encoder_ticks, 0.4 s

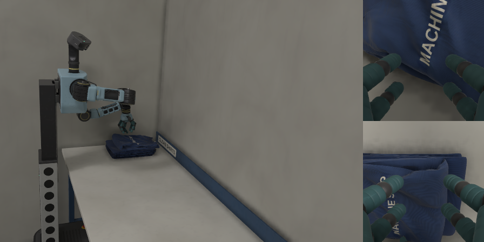R joints 84 -1 -106 81 -98 71 82, 423 84 1019, 7 2 -100, -100 -4 -7, 42, tips 19 -29 131, 19 29 131, -19 29 131, -19 -29 131. L joints 9 3 3 99 -3 -93 13, 497 293 955, 25 11 -96, -92 -29 -27, 46, tips 18 31 131, 19 -32 131, -19 -32 131, -19 32 131. Torso joints 879. Base. Camera -146 -2070 1750, 40 87 -27, 91 -40 9
3000,2041,839,2970,931,2860,2985,42,19,-29,131,19,29,131,-19,29,131,-19,-29,131,2149,2080,2087,3173,2013,994,2202,46,18,31,131,19,-32,131,-19,-32,131,-19,32,131,879,0,0,2048

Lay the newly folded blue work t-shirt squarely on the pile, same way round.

2972,2002,809,2970,880,2830,3047,41,19,-29,130,19,28,131,-19,29,131,-19,-29,131,2044,2099,2085,3293,2038,965,2150,47,18,31,131,19,-31,131,-19,-32,131,-19,32,131,879,0,0,2048
